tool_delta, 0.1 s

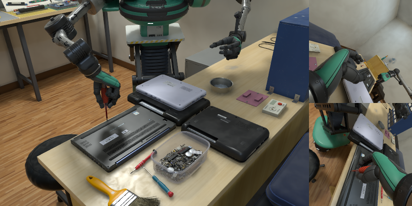R -180 495 829, -11 98 -14, 81 17 57, 10, tips 15 33 124, 23 59 126, 6 56 125, -10 43 56, -22 42 51. L 239 377 1042, -89 2 -46, -46 3 89, 42, tips 15 -18 124, 23 -75 126, 6 -75 125, -10 -40 66, -21 -39 60. Base. Camera 584, -1 51 86, 100 2 0

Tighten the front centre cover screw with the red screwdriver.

R500499503502506539491t502516495i498490496m500496498r500500500l500500500 L500500500500500500501t500500500i500500500m500500500r500500500l500500500 B500500500
